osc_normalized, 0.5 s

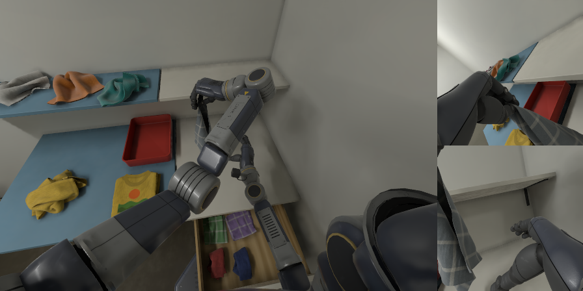R 527 -143 926, 77 46 -44, 64 -62 45, 96, tips 15 -12 123, 21 106 124, 4 106 125, -13 106 122, -28 104 102. L 593 -36 1118, 21 44 -87, -60 -65 -47, 0, tips 14 -46 123, 23 -52 126, 3 -52 128, -13 -47 122, -27 -49 110. Base. Head -10 52. Camera 112 -19 1491, 60 -10 -79, -17 -98 0

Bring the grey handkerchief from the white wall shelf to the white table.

[-0.147, 0.226, -0.012, 0.692, -0.119, -0.230, -1.00, 0.000, 0.000, 0.000, 0.000, 0.000, 0.000, 0.000, 0.000, 0.000, 0.000, 0.000, 0.000, 0.000, 0.000, 0.000, 0.000, 0.000, 0.000, 0.000, 0.000, 0.000, 1.00, 0.000, 0.000, 0.000, 0.000, 0.000, 0.000, 0.000, 0.000, 0.000, 0.000, 0.000, 0.000, 0.000, 0.000, 0.000, 0.000, 0.000, 0.000, 0.000, 0.000]
